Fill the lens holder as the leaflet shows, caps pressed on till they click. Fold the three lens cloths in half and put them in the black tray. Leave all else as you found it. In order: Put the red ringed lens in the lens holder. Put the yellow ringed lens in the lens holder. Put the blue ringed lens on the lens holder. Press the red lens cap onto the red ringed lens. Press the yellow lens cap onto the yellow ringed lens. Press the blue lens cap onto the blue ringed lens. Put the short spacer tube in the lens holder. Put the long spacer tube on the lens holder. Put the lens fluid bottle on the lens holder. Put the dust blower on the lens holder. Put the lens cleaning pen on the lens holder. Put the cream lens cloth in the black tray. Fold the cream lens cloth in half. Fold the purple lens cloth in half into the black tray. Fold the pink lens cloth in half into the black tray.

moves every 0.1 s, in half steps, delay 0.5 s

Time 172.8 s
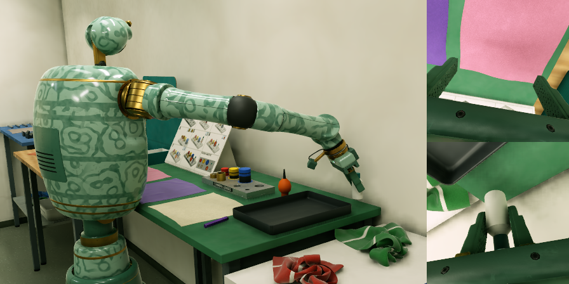C511 R605609614548588505488500599030e517543578 L419589751500600500450500586110e353521780

R422464545499512502500
R425474549499512502500
R429484550499510502500
R430490553502510501500
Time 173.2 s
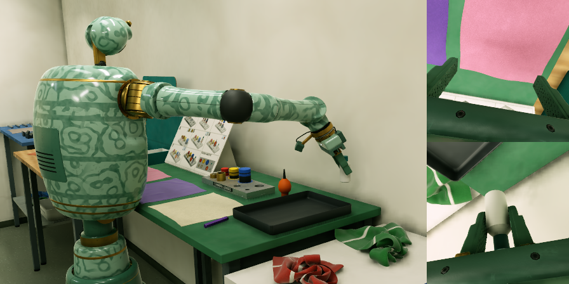C511 R594597619549587503495500600030e513539571 L419589751500600500450500586110e353521780

R431492555502510501500
R433494556499508502500
R435494557499508502500e523496534
R436496560500510500500e526496546
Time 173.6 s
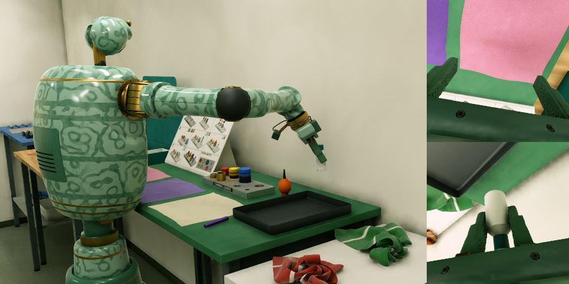C511 R578591629548587498504500600030e512538570 L419589751500600500450500586110e353521780

R436496560500510500500
R434504563500506500500
R433510565500504500500
R434516570
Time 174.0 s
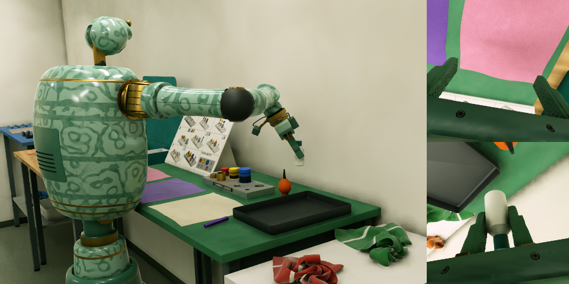C511 R564589642548588495511500599030e515538575 L419589751500600500450500586110e353521780

R438524569502502501500e524494577
R449534554e518486566
R465538535501502503500e510488552
R479554519e506500537
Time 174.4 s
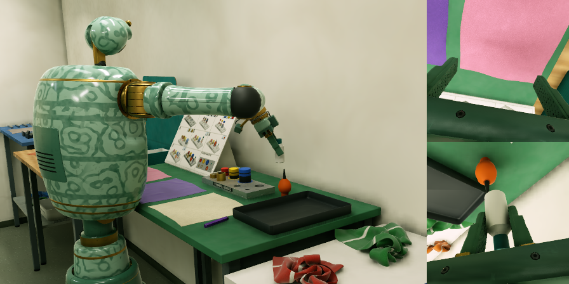C511 R549590656548587492516500599030e522539587 L419589751500600500450500586110e353521780

R490564509e503508523
R495558502e502508516
R496544498e501504513
R498524499
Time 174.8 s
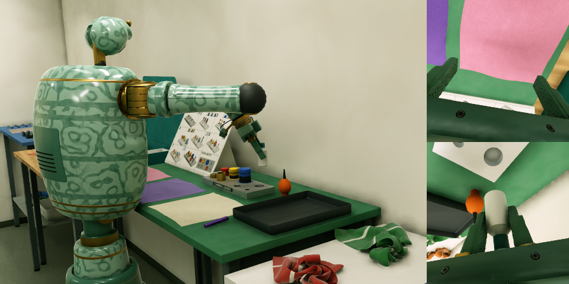C511 R538597668548588491518500598030e526537602 L419589751500600500450500586110e353521780

hold
hold
hold
hold
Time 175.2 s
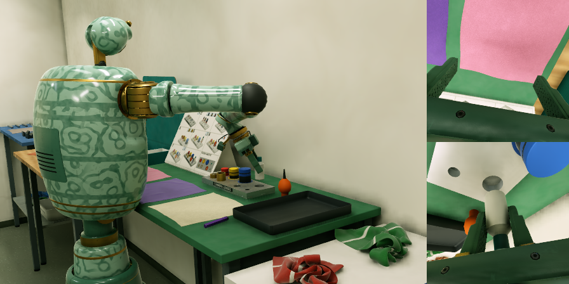C511 R537610669547588491518500598030e526539606 L419589751500600500450500586110e353521780

R496500498
R494502499
R496504500
R496504500
R498504499
R498506499
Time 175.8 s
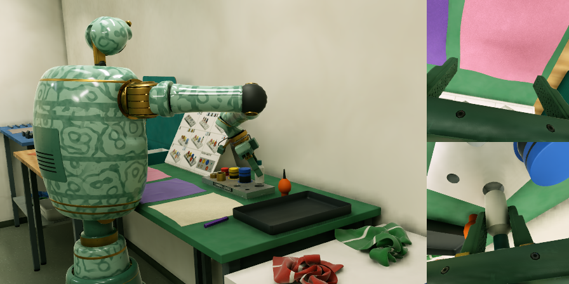C511 R537610669547588491518500598030e526539607 L419589751500600500450500586110e353521780

R500506500
R500504500
R498504499
R498504499
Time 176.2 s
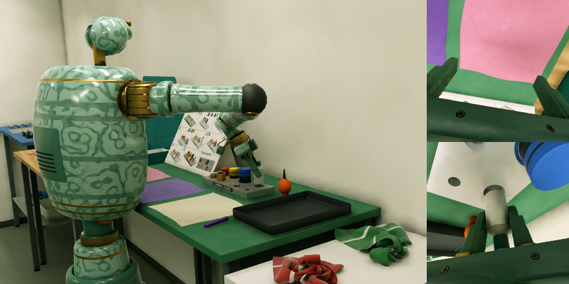C511 R536611669547588491518500598030e527539607 L419589751500600500450500586110e353521780

R500504500
R500504500e501492509
R498506499e501490507
R498506499e500496504
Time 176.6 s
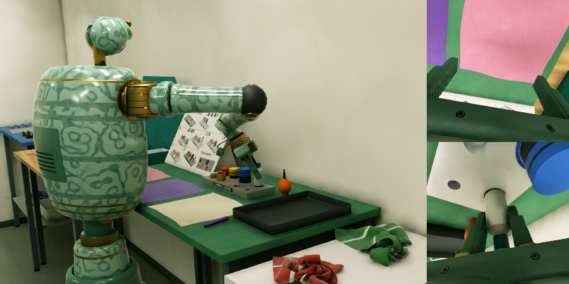C511 R536613669547588491518500598030e527540607 L419589751500600500450500586110e353521780

R498506499e500498504
R498506499e500500504
R500506500e500504500
R500504500
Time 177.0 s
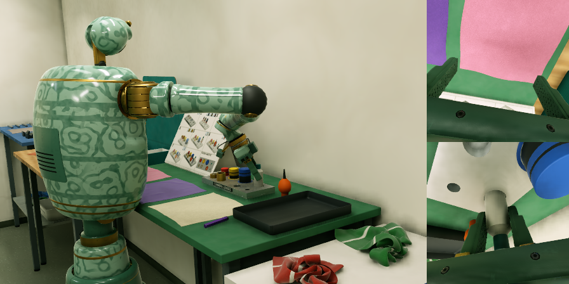C511 R536614669547588491518500598030e527539608 L419589751500600500450500586110e353521780

R498504499
R498506499
hold
R498504499
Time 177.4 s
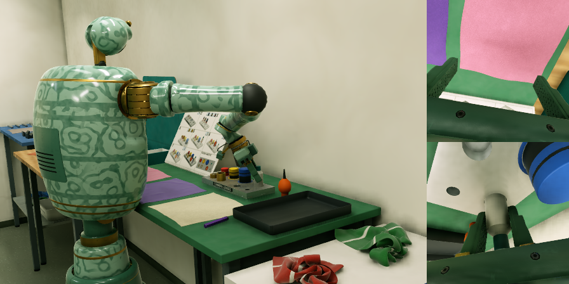C511 R536616669547588491518500598030e527539609 L419589751500600500450500586110e353521780

R498504499
R498504499
R500498500
hold
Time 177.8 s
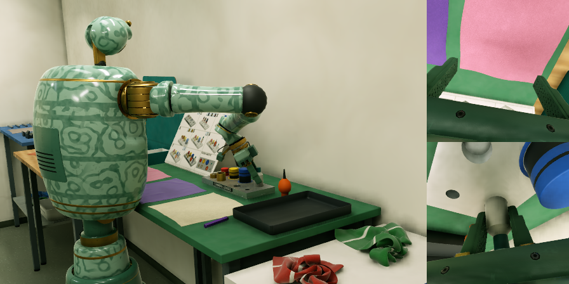C511 R536617669547588491518500598030e527540609 L419589751500600500450500586110e353521780

hold
hold
hold
hold
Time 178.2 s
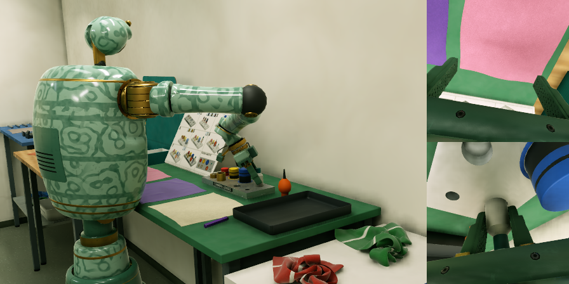C511 R536617669548588492518500598030e527540609 L419589751500600500450500586110e353521780

R498500499500500500510
R498498499500500500508
hold
hold
R501500498500500500508
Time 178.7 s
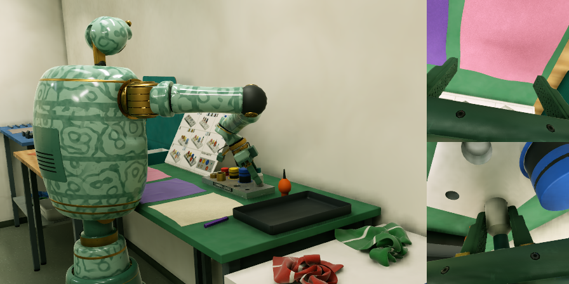C511 R536617669547588491518500598030e527540609 L419589751500600500450500586110e353521780

hold
R500498500
hold
R497492501501500498504
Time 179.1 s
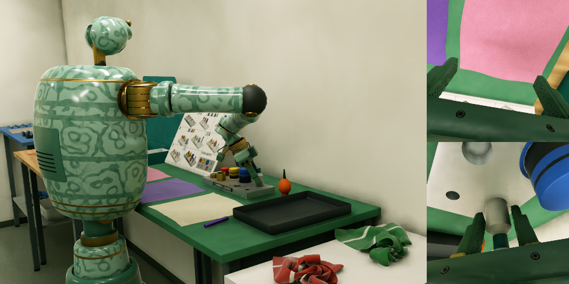C511 R536617669547588491518500598038e527540609 L419589751500600500450500586110e353521780

R494480499
R492478499500500500500
R496486500
hold
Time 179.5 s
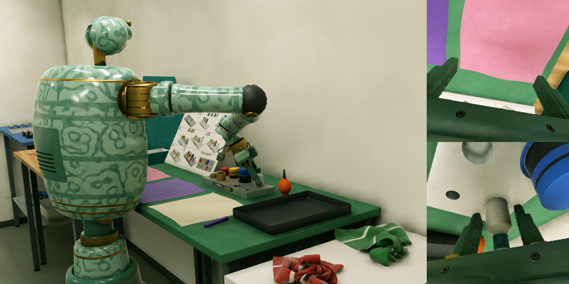C511 R536617669547588491518500598046e527540609 L419589751500600500450500586110e353521780

hold
R498500499
R496494498
R496482500501500503500
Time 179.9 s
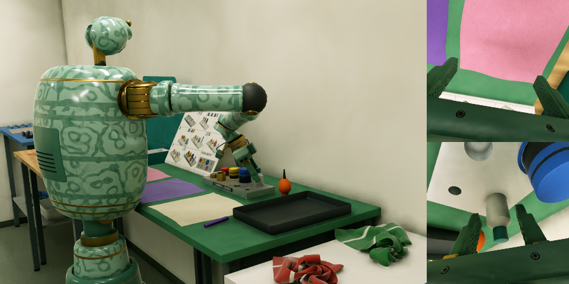C511 R535614669547588492518500598050e527538609 L419589751500600500450500586110e353521780

R493468501499500506503
R491454501501500509500
R492448499502500512504
R493452497503500512500
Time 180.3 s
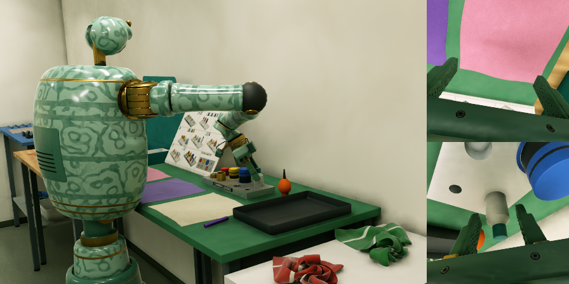C511 R535613669547588491518500598050e527538609 L419589751500600500450500586110e353521780

R498462490502502516500
R509470480502504520500
R523474471504504521505
R536480461506504522500
